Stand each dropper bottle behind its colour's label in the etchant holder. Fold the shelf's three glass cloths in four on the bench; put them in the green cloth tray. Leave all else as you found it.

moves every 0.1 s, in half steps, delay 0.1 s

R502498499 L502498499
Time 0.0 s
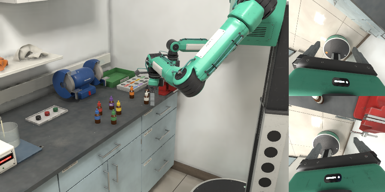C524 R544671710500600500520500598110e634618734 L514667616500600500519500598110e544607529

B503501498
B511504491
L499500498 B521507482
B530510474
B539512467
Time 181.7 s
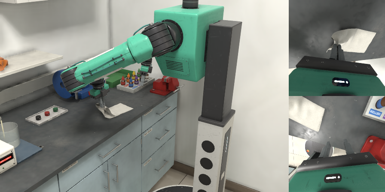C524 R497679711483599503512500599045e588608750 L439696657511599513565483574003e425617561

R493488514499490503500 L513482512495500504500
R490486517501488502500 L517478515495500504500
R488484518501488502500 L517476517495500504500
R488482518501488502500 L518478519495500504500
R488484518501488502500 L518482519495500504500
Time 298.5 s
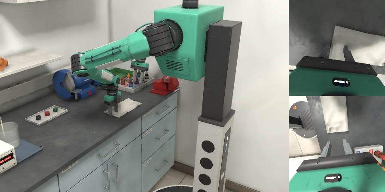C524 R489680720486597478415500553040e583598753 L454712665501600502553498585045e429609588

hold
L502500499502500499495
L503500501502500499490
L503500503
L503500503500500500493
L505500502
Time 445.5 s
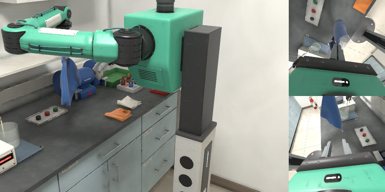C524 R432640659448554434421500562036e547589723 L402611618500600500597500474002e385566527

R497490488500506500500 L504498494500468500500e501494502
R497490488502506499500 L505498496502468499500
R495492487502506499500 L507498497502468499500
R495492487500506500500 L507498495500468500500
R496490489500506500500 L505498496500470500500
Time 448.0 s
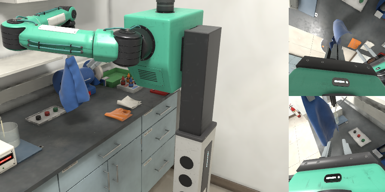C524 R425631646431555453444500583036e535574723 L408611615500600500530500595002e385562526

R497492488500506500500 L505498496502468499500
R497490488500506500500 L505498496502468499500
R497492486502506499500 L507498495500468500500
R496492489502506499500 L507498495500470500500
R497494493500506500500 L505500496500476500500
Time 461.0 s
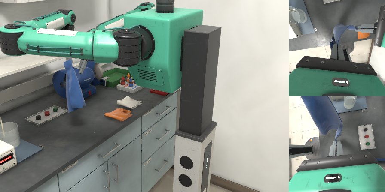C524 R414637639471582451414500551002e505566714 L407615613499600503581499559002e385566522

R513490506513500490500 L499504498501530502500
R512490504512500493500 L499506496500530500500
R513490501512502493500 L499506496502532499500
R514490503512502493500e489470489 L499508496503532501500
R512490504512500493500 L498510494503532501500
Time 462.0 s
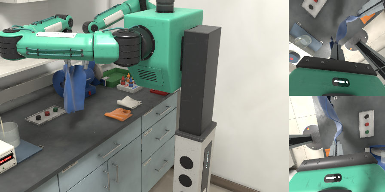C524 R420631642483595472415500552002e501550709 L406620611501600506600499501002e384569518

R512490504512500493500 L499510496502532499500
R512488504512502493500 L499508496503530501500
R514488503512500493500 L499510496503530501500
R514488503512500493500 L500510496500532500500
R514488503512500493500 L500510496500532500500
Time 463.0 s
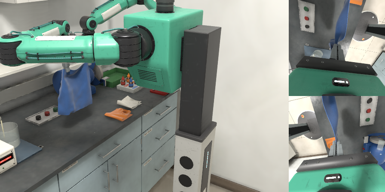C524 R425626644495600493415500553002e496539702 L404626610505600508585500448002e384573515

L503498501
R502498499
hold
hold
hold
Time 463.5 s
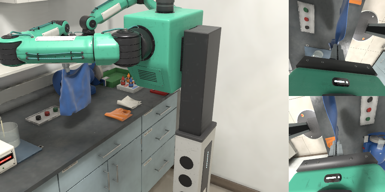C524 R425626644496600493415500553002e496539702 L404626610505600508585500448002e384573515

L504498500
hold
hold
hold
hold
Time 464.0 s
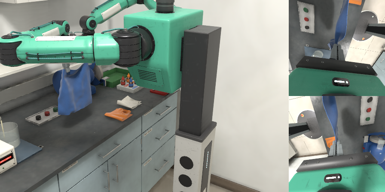C524 R425626644496600493415500553002e496539702 L404626610505600508585500448002e384573515

hold
hold
R501494497502500499500 L503504501506500498500
R499488496506500498500 L503510503512500493500
R497482493510500494500 L503516503519502488500
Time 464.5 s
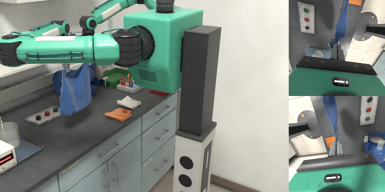C524 R425626644496600494415500553002e496538701 L404626610505599509585500448002e384574514

R496478491512500493500 L503520503524502484500
R494476491512500493500 L503522503524500484500
R495478493513500490500 L504520505525500486500
R496478495513500490500 L505520507526500485500
R496476495512500493500 L503520507526500483500
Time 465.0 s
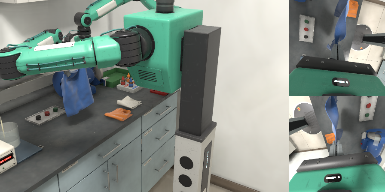C524 R423620642503600505415500553002e490534694 L404632611518594529585500447002e386583504

R496476495512500493500 L505520507526500483500e512532465
R498478494512500493500 L505520507526500483500
R498478494512500493500 L505520507524500484500
R495480493514500492500e474484463 L506518509524500484500
R495484493514500492500e474486461 L508514514526500485500
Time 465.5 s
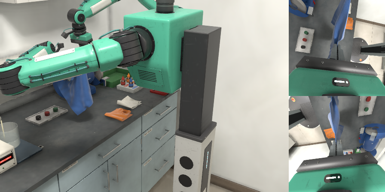C524 R422614640510598517415500553002e484529686 L405638613532580551585500447002e390593493

R495484493512500493500e475492465 L512514519526500485500
R495484493512500493500 L515514522524500484500
R495486493512500493500 L516514524524500484500
R495486493512500493500 L513514523525500486500
R494484491512500493500 L513514521525500486500
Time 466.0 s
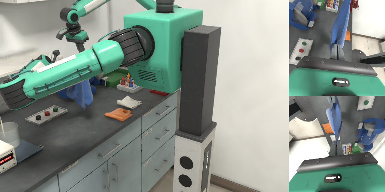C524 R419610638518594529415500553002e478526676 L407643618543560568585500447002e394604490

R496484491514500492500 L513514521524498484500
R496484491512500493500 L514512518524498484500
R497486493509500494500 L510512513519500488500
R499488496507502495500 L508510510512500493500
Le504510505
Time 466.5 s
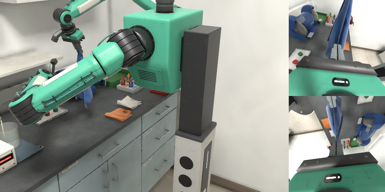C524 R417607635524589539415500553002e473525667 L409646624549537579585500447002e401619490

L505504502500500500500
hold
hold
L504504499
hold
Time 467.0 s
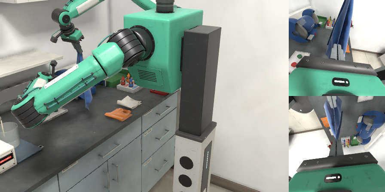C524 R417607635525588540416500554002e472525666 L410646624549533581585501448002e402620490

hold
hold
hold
hold
hold
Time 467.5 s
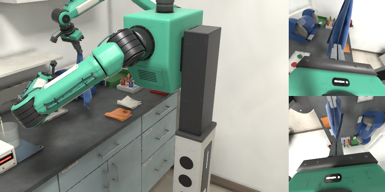C524 R417607635525588540416500554002e472525666 L410646624549533581585500448002e402621490

hold
hold
hold
hold
hold
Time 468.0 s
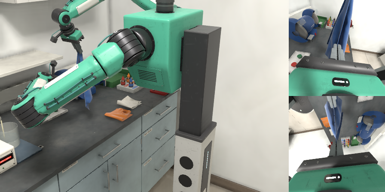C524 R417607635525588540416500554002e472525666 L410646624549533581585500448002e402621490

hold
hold
hold
hold
hold
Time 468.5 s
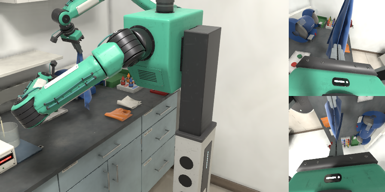C524 R417607635525588540416500554002e472525666 L410646624549533581585500448002e402621490

hold
hold
hold
hold
hold
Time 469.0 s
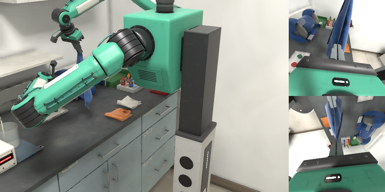C524 R417607635525588540416500554002e472525666 L410646624549533581585500448002e402621490

hold
hold
hold
hold
hold
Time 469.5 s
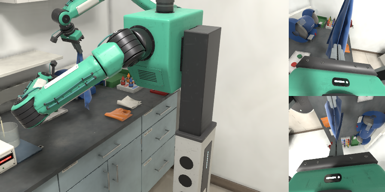C524 R417607635525588540416500554002e472525666 L410646624549533581585500448002e402621490

hold
L504500500
L507498502496500501510
L508500503
L507500506498502501511
L506500509
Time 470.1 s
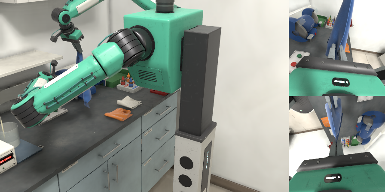C524 R417606635525588540416500554002e473525666 L410646625549534580585500448021e401620490

L504500511
L503500512
L504500509
L504500505
hold
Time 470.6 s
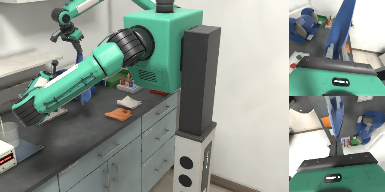C524 R417606635525588540416500554002e472525666 L411647627550534580585500447022e401621493

hold
hold
hold
L503498503
hold
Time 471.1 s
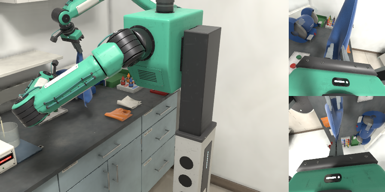C524 R417606635525588540416500554002e472525666 L411647628550534580585500447022e401621493

hold
L504498500
hold
hold
hold
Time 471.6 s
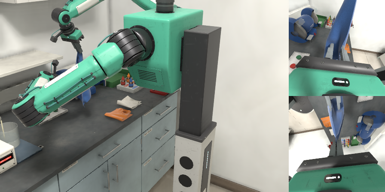C524 R417606635525588540416500554002e472525666 L411647628550534580585500447022e401621494

hold
hold
hold
hold
hold
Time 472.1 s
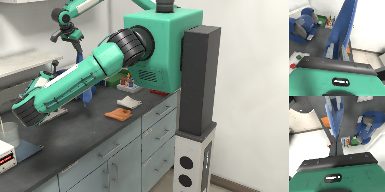C524 R417606635525588540416500554002e472525666 L411647628550534580585500447022e401621493

hold
hold
hold
hold
hold
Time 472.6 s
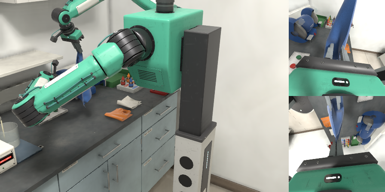C524 R417606635525588540416500554002e472525666 L411647628550534580585500447022e401621493

hold
hold
hold
hold
hold
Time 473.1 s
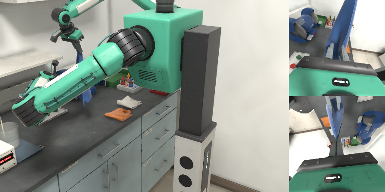C524 R417606635525588540416500554002e472525666 L411647628550534580585500447022e401621493

hold
hold
hold
L504502500500494500500
L504506499500486500500
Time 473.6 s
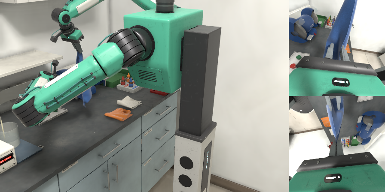C524 R417606635525588540416500554002e472525666 L411647628549534580585500448022e401621493

L503512497500482500500
L503516497500478500500
L501518497498476501500e501490480
L503516497498476501500e496484484
L501516497501474502500e495482487
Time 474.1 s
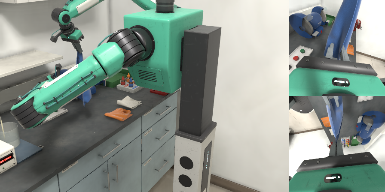C524 R417606635525588540416500554002e472525666 L411651627533535588594500465022e402620488

L503518497500474500500
L502514495500480500500e486472497
L505510496500484500500e497492497
L506508498500486500500e517526493
L508510499500482500500
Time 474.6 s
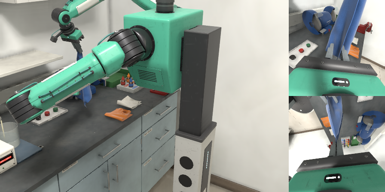C524 R417606635525588540416500554002e472525666 L411656626515534593599500484022e400614485

L507514497500478500500
L502516495500476500500
L500516496500474500500
L500514496500478500500
L501510497501484502500
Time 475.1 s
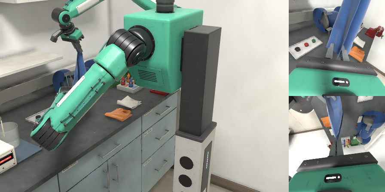C524 R417606635525588540416500554002e472525666 L411660625495534594600499505022e419638481

L502504499
hold
L502498499500498500500
hold
hold
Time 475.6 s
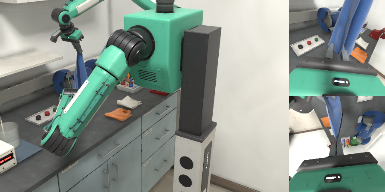C524 R417606635525588540416500554002e472525666 L411661624490534594599500511022e426644481

hold
hold
hold
L504496494
L506492487
L504488483
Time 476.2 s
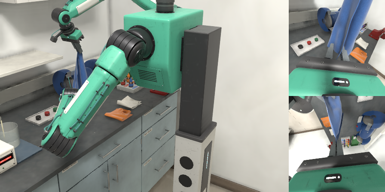C524 R417606635525588540416500554002e472525666 L411661623490534594599500511022e427644480

L503488481
L504492483
L506494487
hold
hold
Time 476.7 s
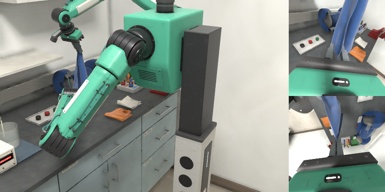C524 R417606635525588540416500554002e472525666 L411659619490534594599500511022e427642476

hold
hold
hold
hold
hold
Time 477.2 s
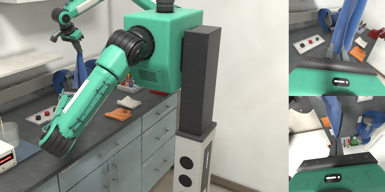C524 R417606635525588540416500554002e472525666 L411659619490534594599500511022e427642476

hold
hold
hold
hold
hold
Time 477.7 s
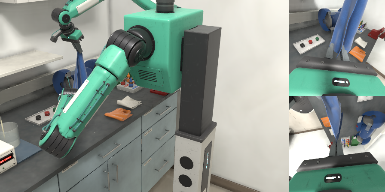C524 R417606635525588540416500554002e472525666 L411659619490534594599500511022e427642476

hold
hold
hold
hold
L503494492500500500510
L503490486
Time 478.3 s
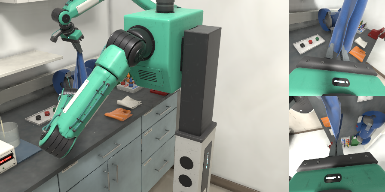C524 R417606635525588540416500554002e472525666 L411659619490534594599500511022e427642476

L504488483
L506488483
L506490483
L505492485
L505494491
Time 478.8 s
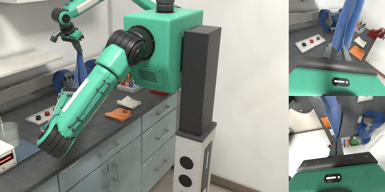C524 R417606635525588540416500554002e472525666 L412656614490534594599500511032e427639471

hold
hold
hold
hold
hold
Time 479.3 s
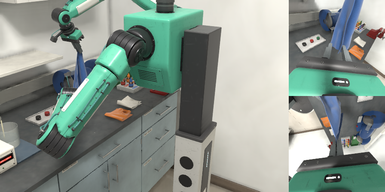C524 R417606635525588540416500554002e472525666 L412656613490534594599500511032e427638470

hold
hold
hold
hold
hold
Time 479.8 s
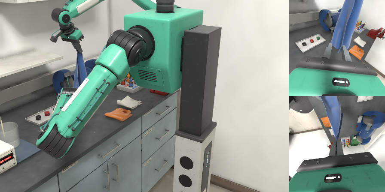C524 R417606635525588540416500554002e472525666 L412656613490534594599500511032e427638470

hold
hold
hold
hold
hold
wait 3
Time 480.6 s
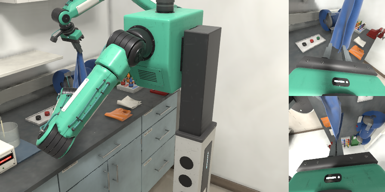C524 R417606635525588540416500554002e472525666 L412656613490534594599500511032e427638470

hold
hold
L507504502498500501494
L512510502498500501484
L514510503
L512508504
